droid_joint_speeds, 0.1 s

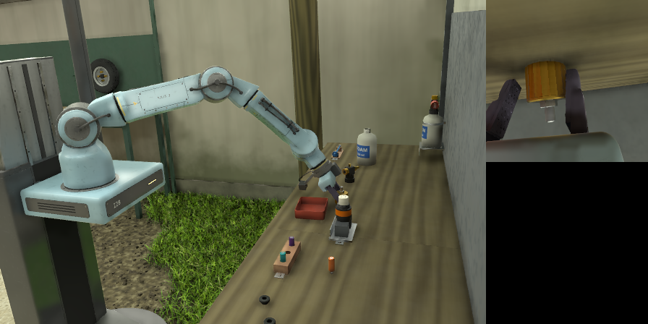R joints -35 74 -16 63 -6 14 26, 748 317 20, 57 7 -82, -13 99 0, 54. Torso joints 526. Base. Camera 943 -940 534, -36 88 -30, 93 36 -7

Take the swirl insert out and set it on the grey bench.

[-0.04, -0.15, -0.01, 0.06, -0.02, 0.10, -0.04, 0.25, 0.001, 0.000, 0.000, 0.00]
